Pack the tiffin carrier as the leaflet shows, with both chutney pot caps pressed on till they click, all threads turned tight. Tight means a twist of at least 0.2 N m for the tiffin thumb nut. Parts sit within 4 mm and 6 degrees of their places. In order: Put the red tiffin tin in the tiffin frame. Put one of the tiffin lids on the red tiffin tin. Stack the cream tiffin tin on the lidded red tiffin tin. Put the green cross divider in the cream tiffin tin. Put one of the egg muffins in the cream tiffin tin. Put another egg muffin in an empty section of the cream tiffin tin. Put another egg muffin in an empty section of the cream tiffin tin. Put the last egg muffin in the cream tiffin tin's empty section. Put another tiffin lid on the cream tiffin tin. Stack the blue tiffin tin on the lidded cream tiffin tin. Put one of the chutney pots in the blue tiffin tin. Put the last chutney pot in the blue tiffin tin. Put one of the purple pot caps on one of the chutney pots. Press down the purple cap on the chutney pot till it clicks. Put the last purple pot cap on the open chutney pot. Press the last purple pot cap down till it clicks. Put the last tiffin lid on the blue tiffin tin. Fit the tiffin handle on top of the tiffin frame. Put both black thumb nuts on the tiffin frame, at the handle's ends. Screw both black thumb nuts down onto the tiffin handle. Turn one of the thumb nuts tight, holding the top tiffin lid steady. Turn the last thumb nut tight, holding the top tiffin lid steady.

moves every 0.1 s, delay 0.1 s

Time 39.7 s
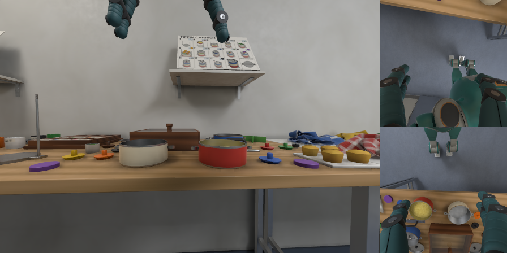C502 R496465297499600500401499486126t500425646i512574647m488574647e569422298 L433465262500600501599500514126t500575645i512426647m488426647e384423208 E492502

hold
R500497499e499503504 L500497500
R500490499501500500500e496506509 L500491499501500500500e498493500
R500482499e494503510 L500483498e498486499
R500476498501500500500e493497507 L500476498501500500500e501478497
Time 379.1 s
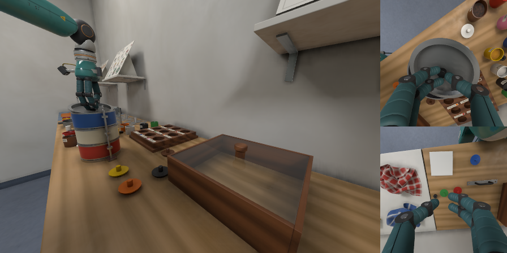C514 R588487206500600500434500575017t500483645i512517647m488516647e597449135 L414510370499600500483500599004t500511644i512486647m488493644e386444301 E546514

L500502500
L500501499
L501503498
L502505498
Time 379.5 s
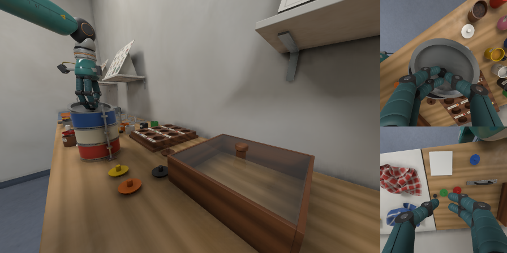C514 R587486206500600500434500575017t500483645i512517647m488516647e597449134 L414509369499600499483501599004t500511645i512486647m488494645e387443301 E546514

L501509499
L500512499
L500514499
L500515500
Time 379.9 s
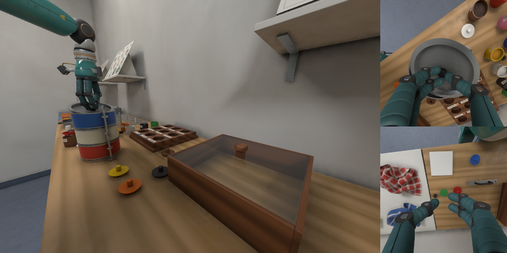C514 R587487205500600500434500575017t500483645i512517647m488516647e597449135 L414510369499600500483500599004t500511644i512486647m488494644e386443301 E546514

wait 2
L501508499
L501502499
L501501498
L501502497
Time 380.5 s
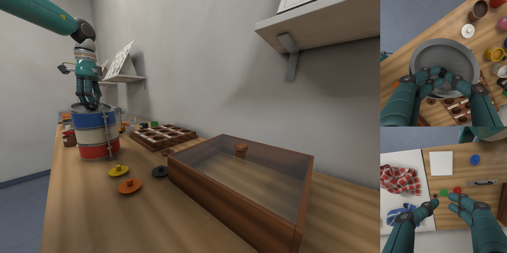C514 R588487206500600500434500575017t500483645i512517647m488516647e597449135 L414509369499600499483500599004t500511644i512486647m488494645e387443301 E546514

L501505497
L500508498t500494498
L499511499t500493497i500508497m500501500
L499513499
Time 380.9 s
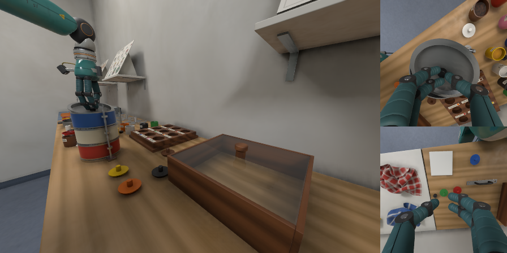C514 R587486205501600500434500575017t500483645i512517647m488516647e597449135 L414510368499600500483500599003t500511645i512486647m488495644e386443300 E546514

L499514499
hold
hold
L499507499
L499502499
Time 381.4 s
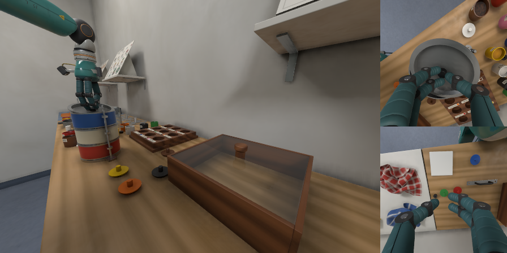C514 R588487206500600500434500575017t500483645i512517647m488516647e597449135 L414510368500600500483500599003t500511644i512487647m488495644e386443300 E546514

L500501498
L500502497m500501500
L500505497
L500508498
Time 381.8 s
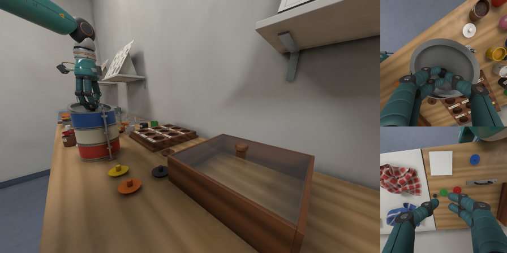C514 R587486206500600500434500575017t500483645i512517647m488516647e597449134 L415510368499600499483501599003t500511644i512487647m488496644e386443300 E546514

L500510499
L500513499
hold
L500513498
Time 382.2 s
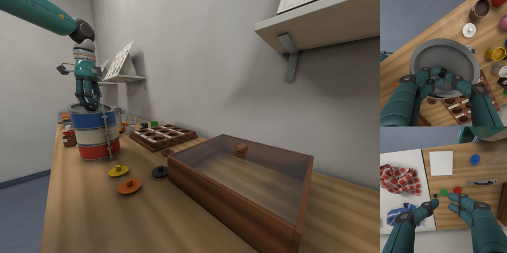C514 R587487205500600500434500575017t500483645i512517647m488516647e597449135 L414510368499600500483500599003t500511644i512487647m488496643e386443300 E546514

hold
hold
L500509499
L500505499e499504502
L500502499
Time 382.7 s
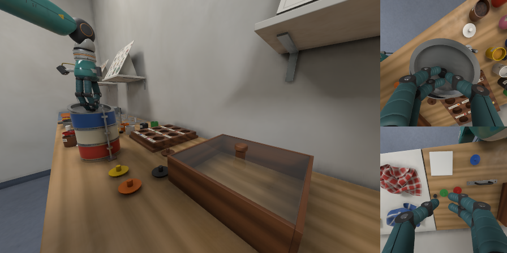C514 R588487206500600500434500575017t500483645i512517647m488516647e597449135 L414510368499600500483500599003t500512644i512487646m488496643e386443300 E546514

L500499499
L500496498
L500493499
L501491499
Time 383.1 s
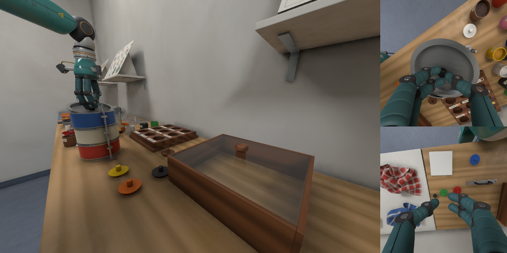C514 R587486206501600500434500575017t500483645i512517647m488516647e597449134 L415509367499600499483501599003t500511644i512487647m488496644e386443300 E546514

L503492498t500497499i500505498m500499500
Lt500499501i500501500
Lt500499500i500501500m500501500
Lt500500502i500501502m500501502
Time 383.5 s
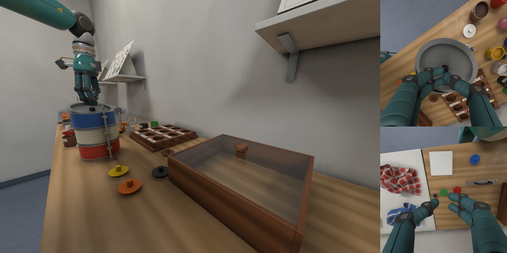C514 R587486205501600500434500575017t500483645i512517647m488516647e597449134 L415506367499600499483501599000t500506643i512493645m488495645e386443299 E546514

Lt500499502
Li500502501
Lt500499500i500501500m500501500
Lt500496498i500504498m500505498
Lt500492496i500506497m500507497
Li500506497m500507497
R500500500 L500500500501500501500t500495498i500504499m500505498
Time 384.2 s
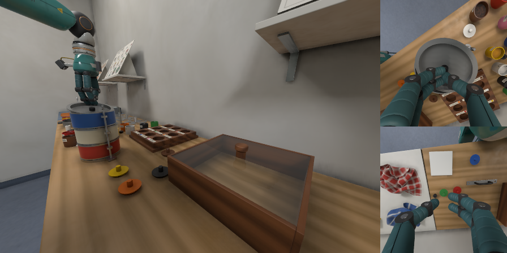C514 R587487205500600500434500575017t500483645i512517647m488516647e597449134 L415506367499600499483501599000t500504644i512496645m488497646e386443299 E546514

L500499500502500502500t500504499i500496500m500496499
L500499499503500504500t500514501i500486501m500486500
L501500499504500506500t500518501i500483501m500484501
L501500499505500507500m500485501
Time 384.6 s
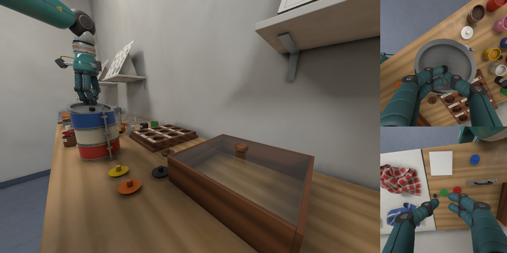C514 R587486205500600500434500575017t500483645i512517647m488516647e597449134 L415506366495600502483497599006t500512645i512488646m488489646e386443298 E546514

L501501499505500508500
L501502499505500508500m500496500
L501502499505500507500
L500502499504500505500
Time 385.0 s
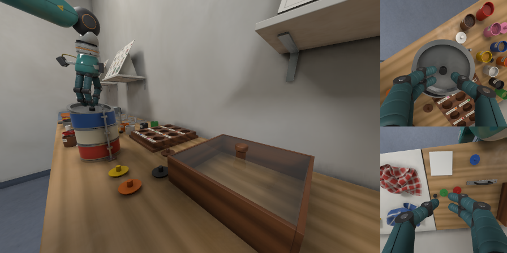C514 R587486205500600500434500575017t500483645i512517647m488516647e597449134 L415507366483598510484487598027t500523645i512479647m488478646e386442298 E546514

L500502500503500504500
L500502500
hold
L500500500
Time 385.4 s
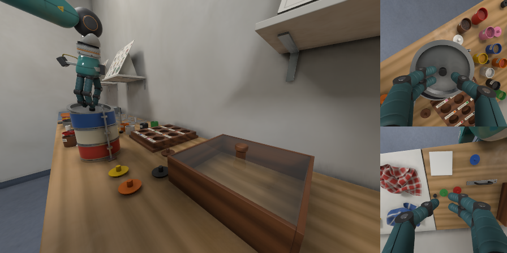C514 R587486205500600500434500575017t500483645i512517647m488516647e597449134 L415507366479597514485483597027t500523645i512478647m488478646e386441297 E546514

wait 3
L500504500
L499507500
L498507501
L498506501501500500500
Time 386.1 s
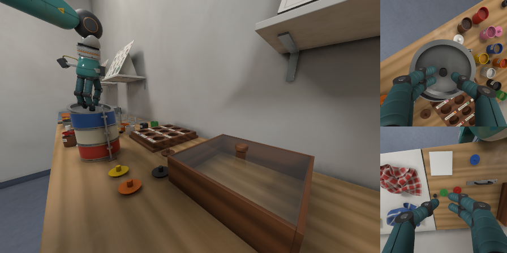C514 R587486205500600500434500575017t500483645i512517647m488516647e597449134 L415509366479597514485483597028t500523645i512478647m488478646e386441298 E546514

L499506501
L499504500
hold
hold
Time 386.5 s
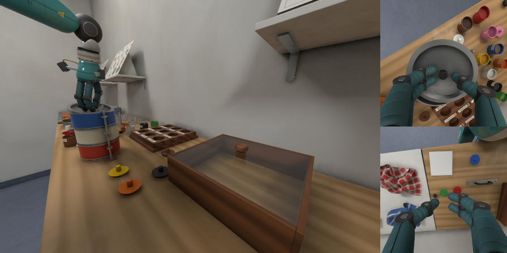C514 R587487205500600500434500575017t500483645i512517647m488516647e597449134 L415511366479597514485482597027t500523645i512479646m488479646e386441298 E546514

hold
Lt500495500i500504500m500504500
hold
Lt500495500i500504500m500504500
Lt500495500i500504500m500504500
Lt500495500i500504500m500504500
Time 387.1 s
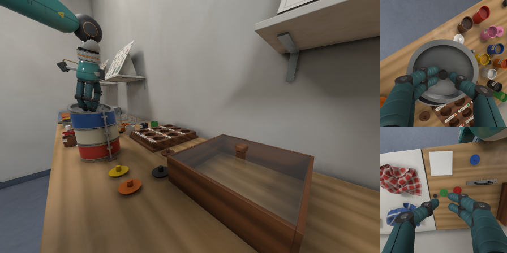C514 R587487205500600500434500575017t500483645i512517647m488516647e597449134 L415511366479597514485482597019t500518645i512482646m488482646e386441298 E546514

Lt500495500i500504500m500504500
Lt500501500i500504500m500504500
Lt500501500i500504500m500504500
Li500504500m500504500
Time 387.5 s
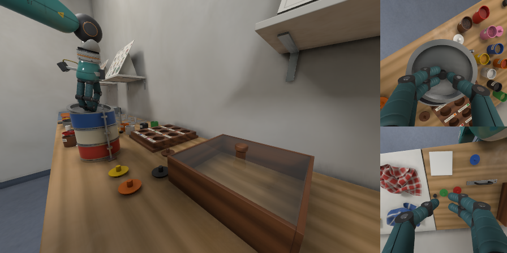C514 R587487206500600500434500575017t500483645i512517647m488516647e597449134 L415511366479597514485482597012t500516646i512487646m488487646e386441298 E546514

Li500505500m500504500
Lt500498499i500501500m500501500
Lt500495498i500502499m500502499
Lt500491497i500504498m500504498
Lt500490497i500506498m500505498
Lt500492497i500506498m500505498
Lt500492497m500506498
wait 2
L500500500499501499500
L499499501498501497500
L499497501497500495500
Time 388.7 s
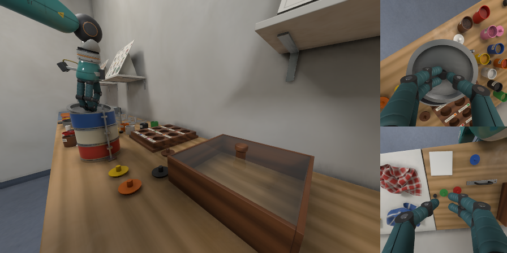C514 R587487205500600500434500575017t500483645i512517647m488516647e597449134 L415511366480597514485483597008t500514645i512489646m488489646e386441298 E546514

L499496500496500494500
L500495500495500493500
L500495500495500492500
L501495500495500492500
